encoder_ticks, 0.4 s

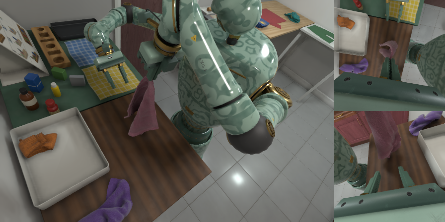R joints 71 73 -57 115 -78 80 -79, 438 -213 170, -5 76 -64, 100 1 -6, 51. L joints 119 10 -64 87 158 -134 41, 441 -26 369, -1 -23 -97, -100 9 -1, 3. Torso joints 229. Base. Camera 714 263 716, -51 -37 -78, -76 62 21
2857,2874,1399,3359,1159,2958,1153,51,3403,2156,1325,3041,3843,523,2515,3,229,0,0,2048

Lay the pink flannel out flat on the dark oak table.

2858,2851,1396,3363,1158,2968,1138,51,3396,2152,1336,3043,3847,507,2288,0,229,0,0,2048
